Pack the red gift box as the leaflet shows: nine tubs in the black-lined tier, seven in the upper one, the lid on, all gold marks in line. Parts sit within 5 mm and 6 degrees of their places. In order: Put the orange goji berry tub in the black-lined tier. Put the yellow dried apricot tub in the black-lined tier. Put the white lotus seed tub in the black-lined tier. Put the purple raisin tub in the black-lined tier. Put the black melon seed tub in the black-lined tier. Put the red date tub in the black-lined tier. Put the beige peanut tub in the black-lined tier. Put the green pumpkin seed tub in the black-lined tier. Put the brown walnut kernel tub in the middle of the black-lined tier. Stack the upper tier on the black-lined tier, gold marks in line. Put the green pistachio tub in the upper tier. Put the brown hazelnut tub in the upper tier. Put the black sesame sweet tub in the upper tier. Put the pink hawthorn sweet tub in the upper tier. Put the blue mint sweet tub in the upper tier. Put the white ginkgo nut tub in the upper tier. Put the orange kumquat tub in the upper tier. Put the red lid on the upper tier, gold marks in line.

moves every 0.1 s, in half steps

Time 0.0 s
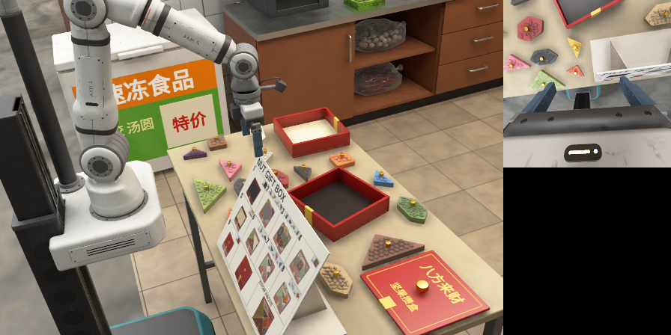C533 R484675543500600500527500404110e402573542

R500500500500500500460
R500484500500500500460
R500460500500500500460
R497460500500500500460
R497482500500500500460
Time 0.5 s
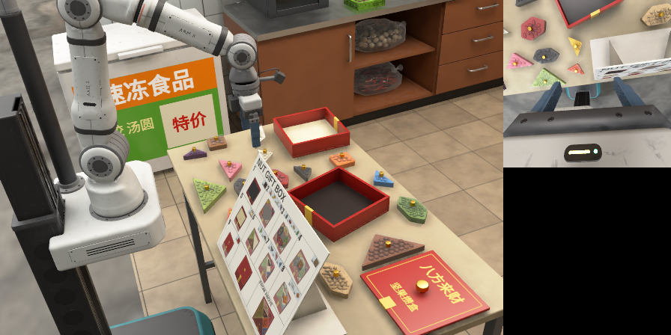C533 R484669543500600500527500404085e400573542

R503496500500500500460
R503500500500500500460
R500500500500500500460
R497500500500500500464
hold
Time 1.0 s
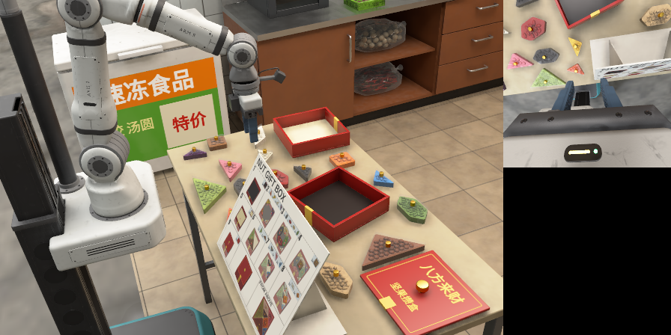C533 R484669543500600500527500404040e399573542

R500500500
hold
hold
B496500500
B486500500
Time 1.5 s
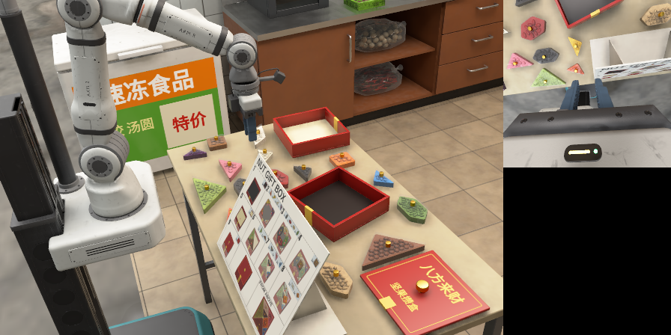C533 R483669543500600500527500404026e399573542

B473500500
B464500500
B461500500
B462500500
B469500500
